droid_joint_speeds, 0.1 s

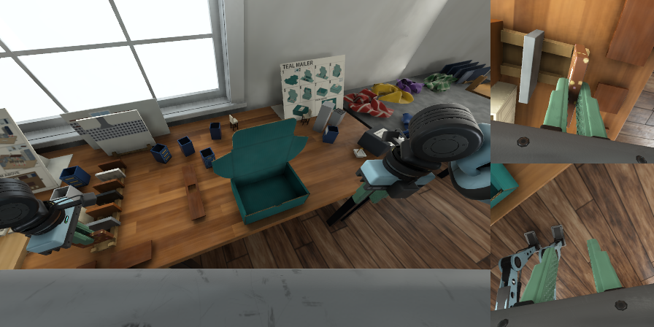R joints 85 68 -58 131 87 -102 60, 365 -307 987, -1 -1 -100, 0 -100 1, 34. L joints 62 96 -64 129 78 -70 -32, 301 441 877, -1 0 -100, -93 -36 1, 10. Torso joints 450. Base. Head 0 50. Camera 166 1 1360, 64 0 -77, 0 -100 0

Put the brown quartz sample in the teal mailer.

[0.01, -0.02, -0.01, -0.02, -0.01, -0.01, 0.00, 0.69, 0.26, -0.04, 0.44, 0.22, 0.38, -0.58, 0.39, 1.00, 0.000, 0.000, 0.000, 0.00, 0.00, 0.00]
